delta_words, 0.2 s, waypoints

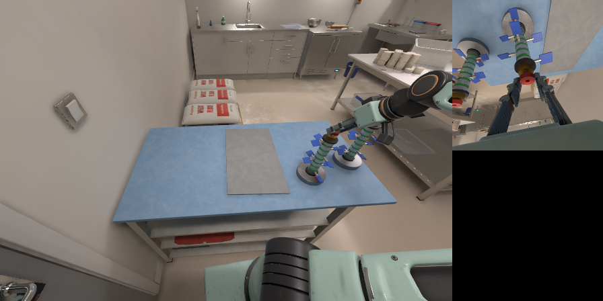R 419 390 504, -12 81 57, -98 0 -20, 35. Base. Camera 680, 0 71 71, 100 0 0

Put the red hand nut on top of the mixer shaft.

R left 1 away 1 cw 5 close 10 B500500500
